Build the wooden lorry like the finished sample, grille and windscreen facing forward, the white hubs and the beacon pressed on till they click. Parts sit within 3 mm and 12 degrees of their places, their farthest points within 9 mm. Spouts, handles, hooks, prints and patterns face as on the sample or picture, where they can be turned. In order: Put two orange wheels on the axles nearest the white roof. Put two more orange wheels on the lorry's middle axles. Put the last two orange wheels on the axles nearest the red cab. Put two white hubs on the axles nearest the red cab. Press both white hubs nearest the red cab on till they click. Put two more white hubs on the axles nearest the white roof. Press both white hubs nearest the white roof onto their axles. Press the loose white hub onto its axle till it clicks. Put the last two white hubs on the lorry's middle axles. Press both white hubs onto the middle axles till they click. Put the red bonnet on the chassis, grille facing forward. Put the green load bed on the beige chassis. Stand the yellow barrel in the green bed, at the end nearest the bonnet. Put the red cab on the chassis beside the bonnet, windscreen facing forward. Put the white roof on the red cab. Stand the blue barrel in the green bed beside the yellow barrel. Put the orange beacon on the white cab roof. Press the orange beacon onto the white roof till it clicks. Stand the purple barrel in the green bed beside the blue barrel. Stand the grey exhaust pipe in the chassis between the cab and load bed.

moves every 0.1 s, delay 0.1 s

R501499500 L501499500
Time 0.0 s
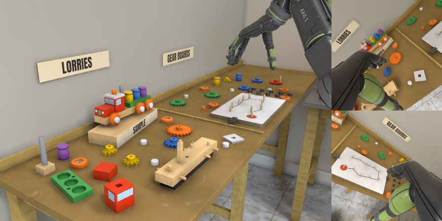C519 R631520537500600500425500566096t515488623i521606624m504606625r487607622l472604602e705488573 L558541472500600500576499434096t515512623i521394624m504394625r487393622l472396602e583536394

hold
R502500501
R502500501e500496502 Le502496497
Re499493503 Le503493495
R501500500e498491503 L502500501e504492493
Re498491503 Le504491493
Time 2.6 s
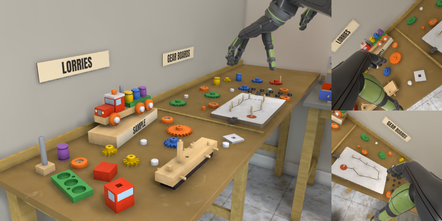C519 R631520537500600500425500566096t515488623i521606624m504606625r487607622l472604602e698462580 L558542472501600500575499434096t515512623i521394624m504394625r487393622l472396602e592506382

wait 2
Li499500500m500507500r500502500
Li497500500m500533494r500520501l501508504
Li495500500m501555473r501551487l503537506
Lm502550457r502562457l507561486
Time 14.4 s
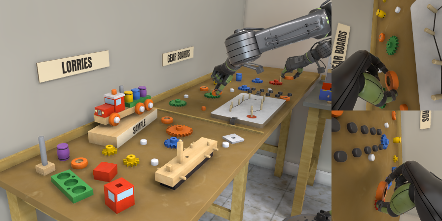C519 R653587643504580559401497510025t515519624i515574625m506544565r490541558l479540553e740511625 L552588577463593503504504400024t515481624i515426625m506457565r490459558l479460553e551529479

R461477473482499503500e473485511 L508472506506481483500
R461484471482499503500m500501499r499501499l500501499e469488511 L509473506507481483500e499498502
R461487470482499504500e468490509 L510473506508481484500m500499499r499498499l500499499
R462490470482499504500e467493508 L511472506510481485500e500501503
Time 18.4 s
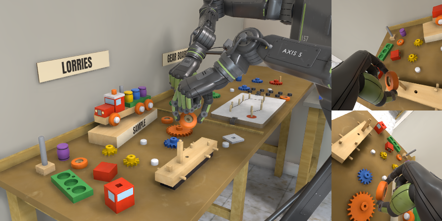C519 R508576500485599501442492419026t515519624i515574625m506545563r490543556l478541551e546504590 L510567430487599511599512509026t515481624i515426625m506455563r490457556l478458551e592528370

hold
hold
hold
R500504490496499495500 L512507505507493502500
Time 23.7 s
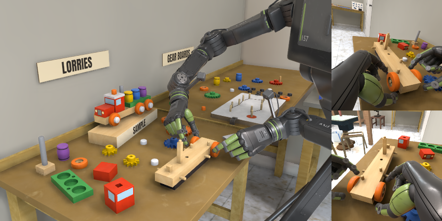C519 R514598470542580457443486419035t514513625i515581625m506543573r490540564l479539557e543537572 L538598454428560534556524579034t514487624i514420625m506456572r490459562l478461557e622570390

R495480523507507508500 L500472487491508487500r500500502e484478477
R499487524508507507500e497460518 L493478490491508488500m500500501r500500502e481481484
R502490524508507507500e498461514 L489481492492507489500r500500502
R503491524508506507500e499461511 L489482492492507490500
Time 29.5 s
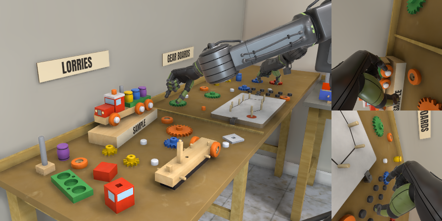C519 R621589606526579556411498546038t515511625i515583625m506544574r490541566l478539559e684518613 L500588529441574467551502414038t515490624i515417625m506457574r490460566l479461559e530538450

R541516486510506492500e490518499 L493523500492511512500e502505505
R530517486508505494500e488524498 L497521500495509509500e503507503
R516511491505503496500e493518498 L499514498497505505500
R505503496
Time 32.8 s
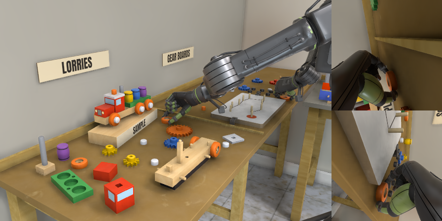C519 R635605601538569562415500552026t515518624i515574625m506544573r490541565l479539559e677531611 L498606530428562468540499408026t515482625i515426625m506457574r490460566l479461559e534545453

R500494499i501489498m500500497r500500497l501501497 L500494499t500489498i501511498m500500497
R500487499t500512498i501488498m500500497r500500497 L500486499t500488498i501512498m500500497r500500497l501499497
R495478496499499500500m500500497l500500498 L500479498501496496500m500500497r500500497
R485471492498498501500m500500497r500500497l500500498e495490504 L501477498501489489500t501489498m500500497l500500498e494487505
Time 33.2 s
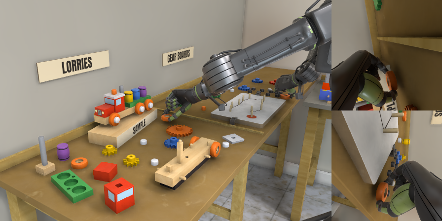C519 R634600601537569562414500552026t515518624i515574625m506544569r490541561l479540555e678529611 L498601529430563467542499409025t515481624i515427625m506456570r490460562l479460555e533543452

R472469488495497501500e485490505 L505478496502484484500m500500497r500500497l500500498e495487509
R461471483491495501500m500500497r500501497l500501498e478492505 L509480495503481481500
R455474480486492501500e479489505 L510482492504480480500m500500497r500499497l500499498
R453477480483490500500m500500497r500501498l500501498e481486505 L511483490505479481500
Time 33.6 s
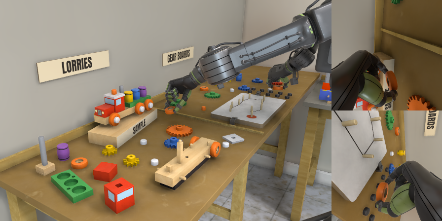C519 R618589594532578554411505545026t515518624i515574625m506544565r490541558l478541553e670525614 L502594527461580455563488424025t515481624i515427625m506456566r490460559l479460553e531539455

R454479481480489500500e487482505 L513484489507478482500m500500497r500499498l500499498
R457481482477489499500m500501498r499501498l500501498 L514486488508478483500
R460483484475489498500 L514488487509478484500
R462485486475490496500 L513489487509478484500m500499499r500499499
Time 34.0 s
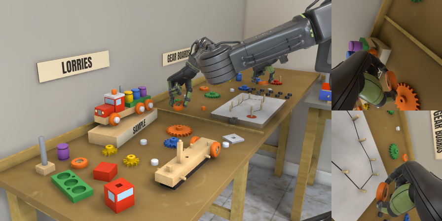C519 R598581586527591530405519525026t515519624i515574625m506545563r490542556l478542551e665517615 L509588522498591459581477446025t515481624i515427625m506456564r490459557l478459551e531539452

R464487487476491495500 L513490487510478485500
R466489488476492494500 L513491487511478487500
R475491491482494495500 L511493490508484490500r499498499l500499500
R489495495491497498500 L505496495504493495500
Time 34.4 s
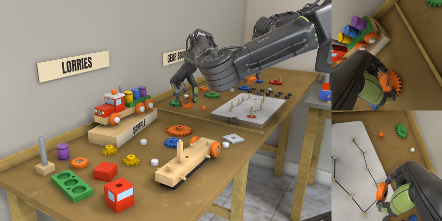C519 R584577580533594503406533505026t515519624i515574625m506545563r490542556l478542551e658514616 L515585518526593476589467468025t515481624i515427625m506455563r490458556l478458551e532541446

L502498499501498499500
hold
hold
hold
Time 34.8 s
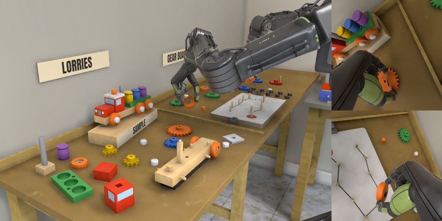C519 R584576580533594501406533503026t515519624i515574625m506545563r490542556l478542551e658514616 L516585518528593477589466469025t515481624i515427625m506455563r490457556l478458551e532541445

hold
R501499499 L500500499
R502499499
hold
hold
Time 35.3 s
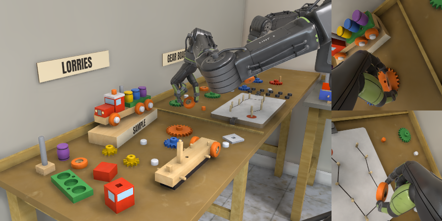C519 R584576580533594501406533503026t515519624i515574625m506545563r490542556l478542551e658514616 L516585518528593477589466469025t515481624i515427625m506455563r490457556l478458551e532541446

hold
B501502503
B505508513
B510518528
B514527543
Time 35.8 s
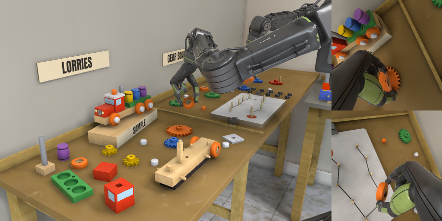C519 R580576578532595502405532501026t515519624i515574625m506545563r490542556l478542551e649514614 L514584514528593478590467471025t515481624i515427625m506455563r490457556l478458551e530541439

B518534554
B521540563
B522544568
L503498500 B523546571
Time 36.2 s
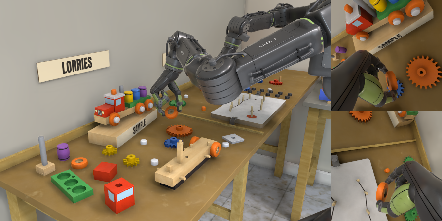C519 R549577556532594508407533485026t515519624i515574625m506545563r490542556l478542551e608514603 L494585482532593483593466487025t515481624i515427625m506455563r490457556l478458551e524541409

B522545571
B521542567
B519538560
R502499501 B517532550
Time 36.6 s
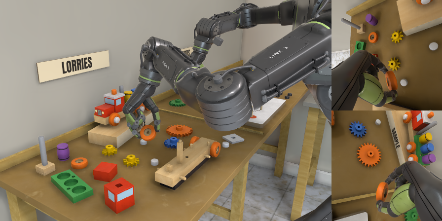C519 R518576523530594514412533466026t515519624i515574625m506545563r490542556l478542551e568514584 L480585440534593490594466507025t515481624i515427625m506455563r490457556l478458551e524541376

B513524538
B508515524
hold
Lt500489499i502512498
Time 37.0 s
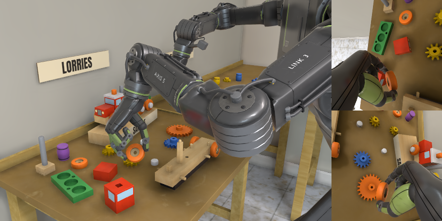C519 R506576505528594518416533457026t515519624i515574625m506545563r490542556l478542551e553514573 L476585418535593494593466516025t515481624i515427625m506455563r490457556l478458551e526542363

hold
hold
hold
hold
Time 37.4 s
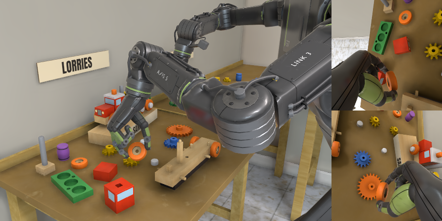C519 R507577507528594517416533457026t515519624i515574625m506545563r490542556l478542551e553514574 L477585420535593493593466516025t515482625i516427625m506455563r490457556l478458551e526541364

hold
hold
hold
hold
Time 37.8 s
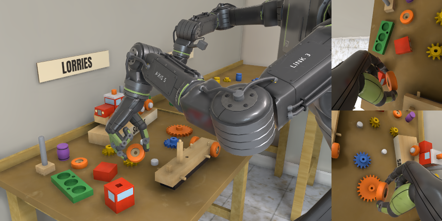C519 R506577506528594517416533457026t515519624i515574625m506545563r490542556l478542551e553514574 L477585419535593494593466516025t515482625i516427625m506455563r490457556l478458551e526541363

R498502487497498495500 L507500476506491498500
R495506474493497490500 L517501455513482496500
R493508465492496488500 L534503456517477496500
R494510463491496487500 L551504472517476497500
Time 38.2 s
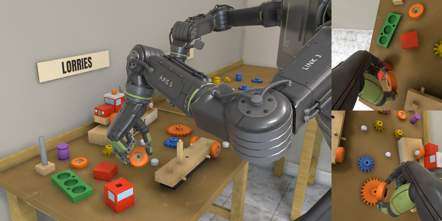C519 R505579499537592512421538452026t515519624i515574625m506545563r490542556l478542551e546517568 L482585408538592512588460528025t515482625i516427625m506455563r490457556l478458551e538543349

R494511465492496486500 L559505491517476498500e550500459
R494512466492497486500 L560506506517476498500
R494512466493497486500 L558508517516475499500
R494514466494497485500 L554510525516475500500t502488498
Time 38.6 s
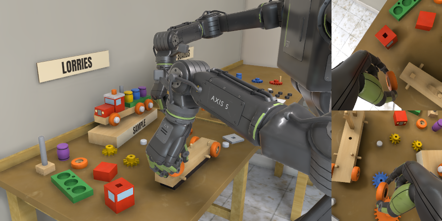C519 R503583483556583504433547443026t515519624i515574625m506545563r490542556l478542551e535524555 L507588407529583547573449546025t515482625i516427625m506455563r490457556l478458551e559543334

R494515466495498485500 L550511531516474501500
R495516466496499486500e482514460 L545512537515474501500
R497519468496499486500 L538513543514474502500
R499522471497499487500 L530515547514475503500
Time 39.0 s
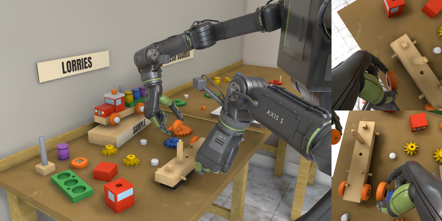C519 R501590467573568501447557437026t515519624i515574625m506545563r490542556l478542551e527531536 L527593423504570572554438557025t516482625i516427625m506455563r490457556l478458551e573554337

R504523480498500490500 L517518543512478503500
R506521489499500494500 L507518535508483502500
R504513497 L502512521504491501500e509519522
hold
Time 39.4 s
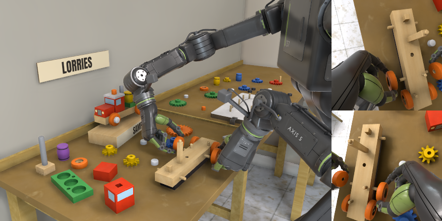C519 R503599459582557500457562435026t515519624i515574625m506545563r490542556l478542551e526538526 L532600440479557579539430560025t516482625i516427625m506455563r490457556l478458551e582570351

L500500500500500501500
R501499500
R501499500 L501499500
hold
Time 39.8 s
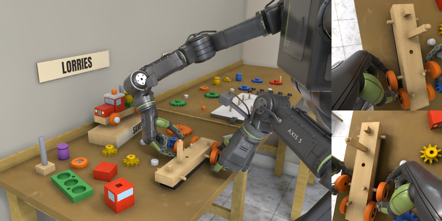C519 R503600459582557500456562435026t515519624i515574625m506545563r490542556l478542551e526538526 L532600441478557579539430561025t516482625i516427625m506455563r490457556l478458551e582570351

hold
L500498501
R500498502 L501498502
hold
hold
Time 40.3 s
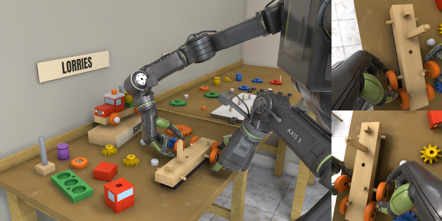C519 R502600459582558500456562435026t515519624i515574625m506545563r490542556l478542551e526538526 L532600441478557579539431561025t516482625i516427625m506455563r490457556l478458551e582570351

hold
R503501499500501499500 L499502501
R505503497499501499500 L497504501500500501500
R505502497 L497503502
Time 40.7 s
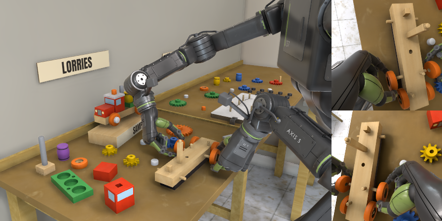C519 R503600459582557499456562435026t515519624i515574625m506545563r490542556l478542551e527539526 L531601441478557579539431560025t516482625i516427625m506455563r490457556l478458551e582570352

R504500499 L498501502
R504499499 L498499502
R504499499 L498499502
R503499499 L499499502
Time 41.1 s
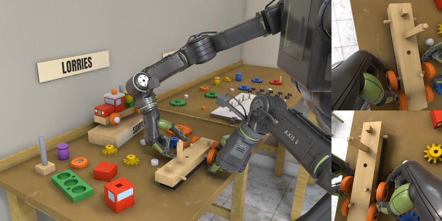C519 R505601458582557498456562435026t515519624i515574625m506545563r490542556l478542551e527539527 L529601442477557579539431561025t516482625i516427625m506455563r490457556l478458551e581571352

R503499499 L499499502
hold
hold
hold
R505499498 L497499503
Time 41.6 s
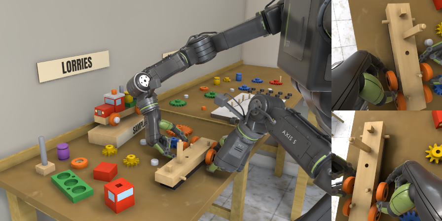C519 R505601457582557499456562435026t515519624i515574625m506545563r490542556l478542551e527539527 L529601442477557579539431561025t516481625i516427625m506455563r490457556l478458551e581571353

R508499496 L494499505
R507499497 L495499505
R505499498 L497499503
hold
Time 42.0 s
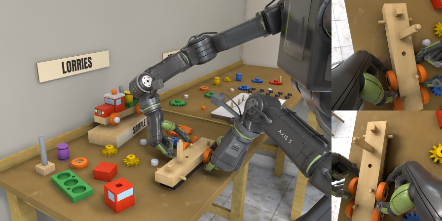C519 R507601456582557498456562435026t515519624i515574625m506545563r490542556l478542551e527540527 L527601444478557579539431561025t516481625i516427625m506455563r490457556l478458551e579572355

hold
hold
hold
hold
